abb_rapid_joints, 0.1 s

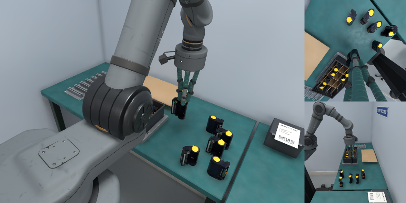R joints 6 -10 27 106 -14 54 -3, 575 6 187, 1 0 -100, -13 -99 0, 21. Torso joints 798. Base. Camera -7 -240 613, 68 45 -58, 57 -82 4
MoveAbsJ [6.2,-9.9,27.1,105.7,-14.4,54.4,-3.0], vmax, fine, tool0;
g_MoveTo 20.7;
Set_torso [798.0];
Set_base [0.0,0.0,0.0];

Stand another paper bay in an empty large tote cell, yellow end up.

MoveAbsJ [1.9,-11.8,25.4,107.4,-14.2,55.0,1.2], vmax, fine, tool0;
g_MoveTo 17.0;
Set_base [0.0,-0.1,0.0];
